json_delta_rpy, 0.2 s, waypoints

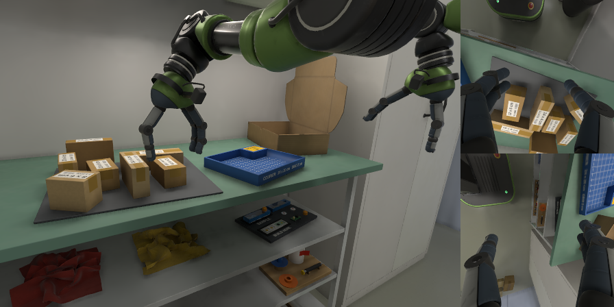R 175 -223 179, 34 0 -94, 94 0 34, 126, tips 0 -75 146, 12 74 147, -12 74 147. L 448 222 135, 0 0 -100, -2 100 0, 88, tips 0 53 145, 12 -52 146, -12 -52 146. Base. Camera -20 493 277, 71 -65 -27, -66 -75 4

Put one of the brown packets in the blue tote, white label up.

{"right": {"position": {"x": 0.4, "y": 0.4, "z": 0.0}, "index": {"index_x": 0.0, "index_y": -0.1, "index_z": 0.0}, "middle": {"middle_x": 0.0, "middle_y": -0.1, "middle_z": 0.0}}, "left": {"position": {"x": 0.6, "y": 0.3, "z": -0.6}, "rotation": {"roll": 0.0, "pitch": 0.1, "yaw": 0.0}, "thumb": {"thumb_x": 0.0, "thumb_y": -0.2, "thumb_z": -0.4}, "index": {"index_x": 0.0, "index_y": 0.1, "index_z": -0.2}, "middle": {"middle_x": 0.0, "middle_y": 0.1, "middle_z": -0.2}}, "base": {"forward": 50.5, "left": 12.2, "turn_left": -4.5}}
